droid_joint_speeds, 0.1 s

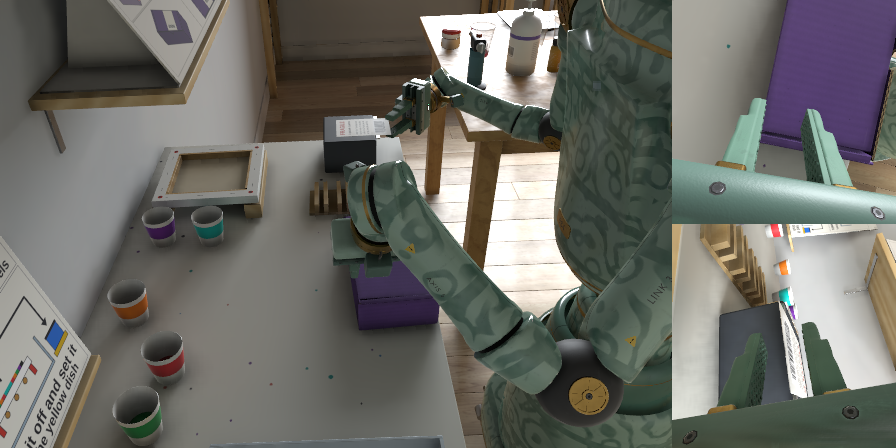R joints 0 16 40 100 139 -105 -135, 414 -352 875, 62 78 -4, 3 3 100, 30. L joints 45 26 -24 110 113 -134 12, 485 139 902, 7 -45 -89, -99 -10 -3, 30. Torso joints 272. Base. Camera 509 770 1456, 3 -80 -60, -100 0 -4

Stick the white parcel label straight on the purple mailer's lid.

[0.05, -0.02, -0.05, 0.00, -0.07, 0.04, 0.00, 0.73, 0.00, 0.00, 0.00, 0.01, 0.00, 0.00, 0.00, 0.73, 0.000, 0.000, 0.000, 0.00]
